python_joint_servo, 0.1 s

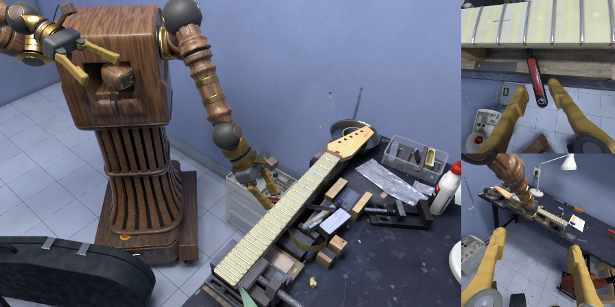R joints 145 35 70 124 88 20 47, 387 53 325, 43 81 -41, 89 -45 6, 100. L joints 130 0 -18 93 137 22 92, 551 449 26, 26 52 -81, 89 -45 0, 34. Torso joints 215. Camera 1159 289 731, -74 7 -67, 8 100 1
right.servo_j([2.530, 0.605, 1.221, 2.168, 1.534, 0.347, 0.820])
right.gripper.move(0.100)
left.servo_j([2.276, -0.002, -0.315, 1.618, 2.396, 0.377, 1.609])
left.gripper.move(0.034)
torso.move(0.215)

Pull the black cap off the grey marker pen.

left.servo_j([2.268, -0.003, -0.320, 1.618, 2.394, 0.368, 1.614])
